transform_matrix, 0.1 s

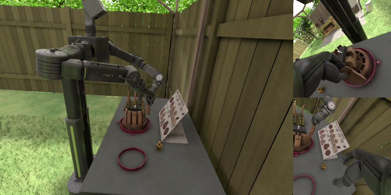R 434 -331 369, 0 0 -100, 76 65 1, 50, tips 13 8 105, 20 70 105, 5 71 105, -8 33 55, -17 32 50. L 451 103 201, -1 -1 -100, 81 59 -1, 5, tips 13 -31 104, 20 -49 105, 5 -48 105, -9 -35 50, -18 -35 45. Base. Camera 450 -1044 715, -1 92 -39, 100 4 5
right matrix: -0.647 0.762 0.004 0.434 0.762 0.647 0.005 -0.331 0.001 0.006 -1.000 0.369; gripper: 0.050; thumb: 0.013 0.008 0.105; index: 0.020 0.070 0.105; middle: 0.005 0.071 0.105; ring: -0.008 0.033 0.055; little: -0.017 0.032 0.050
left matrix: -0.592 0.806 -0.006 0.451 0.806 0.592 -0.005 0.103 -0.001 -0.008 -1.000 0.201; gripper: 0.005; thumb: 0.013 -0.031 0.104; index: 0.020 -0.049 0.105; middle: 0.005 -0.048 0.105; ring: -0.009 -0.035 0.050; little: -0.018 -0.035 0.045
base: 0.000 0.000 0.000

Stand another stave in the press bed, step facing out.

right matrix: -0.648 0.762 0.004 0.434 0.762 0.648 0.005 -0.331 0.001 0.006 -1.000 0.369; thumb: 0.012 0.008 0.105; index: 0.020 0.071 0.105; middle: 0.005 0.070 0.105; little: -0.018 0.032 0.049
left matrix: -0.507 0.862 0.001 0.433 0.862 0.507 0.001 0.079 0.000 0.001 -1.000 0.198; gripper: 0.000; thumb: 0.014 -0.037 0.102; index: 0.020 -0.046 0.104; middle: 0.005 -0.045 0.104; ring: -0.009 -0.035 0.049
